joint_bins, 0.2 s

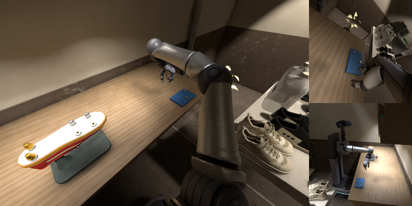R joints 131 46 42 62 95 101 -65, 522 -427 147, 8 13 -99, -39 -91 -15, 18, tips 12 18 104, 13 60 105, 6 36 62, -8 34 56. Torso joints 654. Base. Head -36 44. Camera 118 -51 510, 58 -42 -70, -59 -81 0

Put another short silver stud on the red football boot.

116 141 124 110 120 139 144 57 128 128 128 128 128 128 128 128 128 128 128 128 127 128 128 128 128 128
